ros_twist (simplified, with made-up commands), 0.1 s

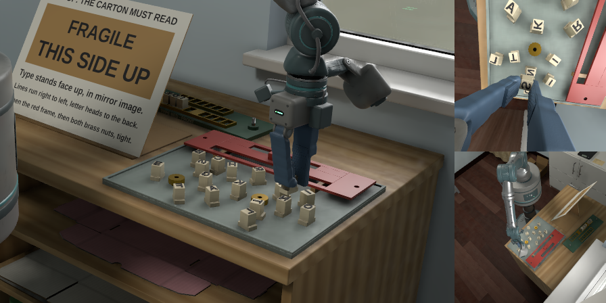R 535 -319 81, 0 0 -100, 99 16 0, 19. Base. Camera -241 -1151 576, 56 74 -37, 81 -58 6

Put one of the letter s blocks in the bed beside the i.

twist: {linear: {x: 0.124, y: 0.250, z: -0.001}, angular: {x: -0.03, y: -0.03, z: 0.03}}
gripper: {position: 0.014}
cmd_vel: {linear: {x: 0.000, y: 0.000}, angular: {z: 0.00}}
